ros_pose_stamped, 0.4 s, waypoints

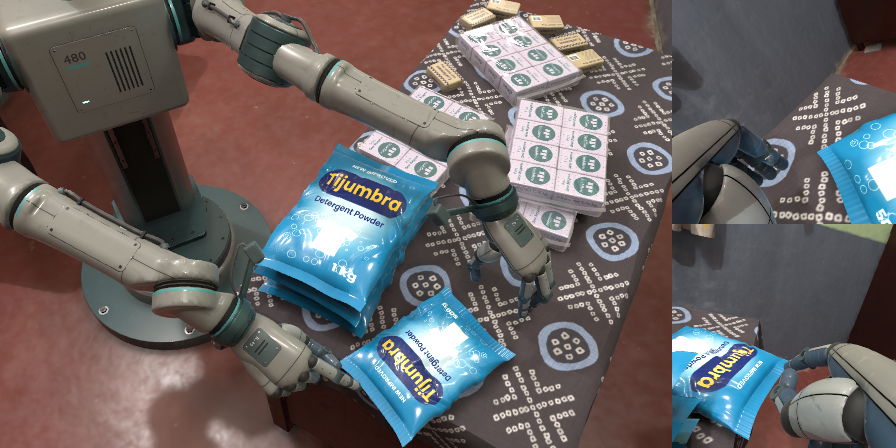R 731 127 53, 2 49 -87, 96 23 15, 0, tips 33 78 95, 29 110 116, 5 29 74, -8 26 68, -19 29 64. L 753 412 67, 4 -8 -100, -93 -36 -1, 70, tips 15 -5 122, 21 -90 123, 4 -90 123, -12 -90 119, -28 -91 103. Camera 1057 4 822, -55 26 -79, 44 90 -1
right_pose: {position: {x: 0.7315, y: 0.1272, z: 0.0526}, orientation: {x: -0.585, y: -0.770, z: -0.208, w: 0.148}}
right_gripper: {position: 0.0000}
right_thumb: {thumb_x: 0.0329, thumb_y: 0.0777, thumb_z: 0.0945}
right_index: {index_x: 0.0291, index_y: 0.1104, index_z: 0.1156}
right_middle: {middle_x: 0.0051, middle_y: 0.0288, middle_z: 0.0740}
right_ring: {ring_x: -0.0081, ring_y: 0.0264, ring_z: 0.0679}
right_little: {little_x: -0.0191, little_y: 0.0287, little_z: 0.0644}
left_pose: {position: {x: 0.7528, y: 0.4119, z: 0.0673}, orientation: {x: 0.824, y: -0.565, z: 0.040, w: 0.024}}
left_gripper: {position: 0.0699}
left_thumb: {thumb_x: 0.0151, thumb_y: -0.0049, thumb_z: 0.1219}
left_index: {index_x: 0.0209, index_y: -0.0897, index_z: 0.1227}
left_middle: {middle_x: 0.0040, middle_y: -0.0899, middle_z: 0.1231}
left_ring: {ring_x: -0.0122, ring_y: -0.0904, ring_z: 0.1192}
left_little: {little_x: -0.0276, little_y: -0.0908, little_z: 0.1033}

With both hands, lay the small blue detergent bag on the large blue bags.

right_pose: {position: {x: 0.7301, y: 0.1244, z: 0.0488}, orientation: {x: -0.585, y: -0.769, z: -0.208, w: 0.152}}
right_index: {index_x: 0.0292, index_y: 0.1111, index_z: 0.1153}
right_middle: {middle_x: 0.0051, middle_y: 0.0288, middle_z: 0.0739}
right_ring: {ring_x: -0.0084, ring_y: 0.0264, ring_z: 0.0681}
right_little: {little_x: -0.0181, little_y: 0.0289, little_z: 0.0645}
left_pose: {position: {x: 0.7578, y: 0.4099, z: 0.0648}, orientation: {x: 0.811, y: -0.583, z: 0.043, w: 0.019}}
left_gripper: {position: 0.0849}
left_thumb: {thumb_x: 0.0151, thumb_y: 0.0071, thumb_z: 0.1219}
left_index: {index_x: 0.0209, index_y: -0.1017, index_z: 0.1197}
left_middle: {middle_x: 0.0040, middle_y: -0.1029, middle_z: 0.1231}
left_ring: {ring_x: -0.0122, ring_y: -0.1024, ring_z: 0.1192}
left_little: {little_x: -0.0286, little_y: -0.0998, little_z: 0.0993}
